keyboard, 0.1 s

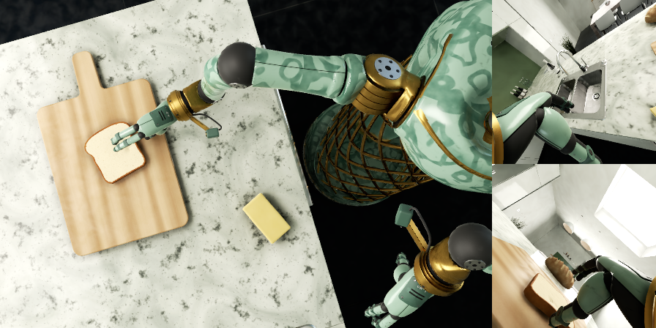R -235 1085 112, -64 70 -32, -63 -71 -31, 70, tips 13 -2 105, 18 82 106, 3 79 106. L 218 809 -142, 0 100 0, 48 0 88, 81, tips 13 10 103, 18 -89 104, 3 -89 105. Camera 2053, 0 100 6, 100 0 0

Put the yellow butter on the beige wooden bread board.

R> d12 r9 s7 i2 l1 z6
